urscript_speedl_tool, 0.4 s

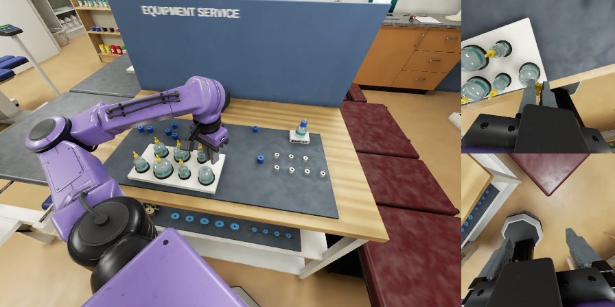R 457 357 -10, 0 100 0, 71 0 -71, 94. L -56 427 372, 1 100 1, 78 0 -62, 12. Base. Head 41 48. Camera 569, 0 74 67, 100 0 0

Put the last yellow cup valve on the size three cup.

speedl(in_tool([0.000, 0.000, 0.000, 0.00, 0.00, 0.00]), a=5) # right
rq_move(0) # right
speedl(in_tool([-0.024, -0.028, 0.013, 0.00, 0.00, 0.00]), a=5) # left
rq_move(231) # left
set_base([0.000, 0.000, 0.000])
set_head([0.00, 0.00])
